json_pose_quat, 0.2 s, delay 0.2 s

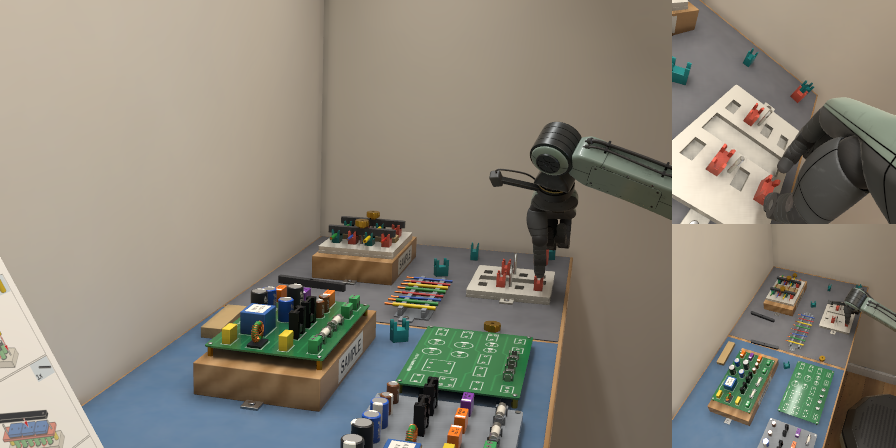R 422 -154 910, -1 0 -100, 2 -100 0, 15, tips 19 32 148, 21 78 150, 8 53 76, -14 52 68. Base. Camera 301 1483 1320, 29 -93 -21, -95 -31 2
{"arm": {"position": [0.422, -0.154, 0.910], "rotation": [0.001, 1.000, 0.011, -0.003], "gripper": 0.015, "thumb": [0.019, 0.032, 0.148], "index": [0.021, 0.078, 0.150], "middle": [0.008, 0.053, 0.076], "ring": [-0.014, 0.052, 0.068]}, "base": [0.000, 0.000, 0.000]}

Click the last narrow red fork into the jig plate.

{"arm": {"position": [0.424, -0.184, 0.930], "rotation": [0.002, 0.993, 0.117, 0.000], "gripper": 0.019, "thumb": [0.019, 0.029, 0.148], "index": [0.020, 0.083, 0.150], "middle": [0.008, 0.050, 0.085], "ring": [-0.014, 0.048, 0.078]}}
